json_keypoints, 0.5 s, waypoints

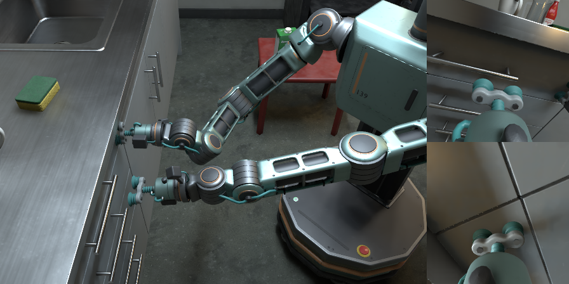R 698 -463 16, 69 -73 -2, 10 13 -99, 40. L 779 -258 35, 70 -70 -15, -71 -71 0, 40. Camera 991 251 766, -46 -50 -74, -73 69 -1
{"right": {"points": [615.2, -375.7, 18.8, 694.8, -466.5, 45.9, 700.9, -459.0, -13.3]}, "left": {"points": [695.4, -173.6, 52.6, 758.1, -278.7, 34.7, 800.5, -236.3, 34.9]}}

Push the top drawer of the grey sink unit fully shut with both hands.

{"right": {"points": [611.4, -370.4, 19.4, 690.1, -461.9, 46.5, 696.3, -454.4, -12.7]}, "left": {"points": [690.5, -167.9, 52.3, 753.1, -273.1, 34.5, 795.6, -230.7, 34.8]}}
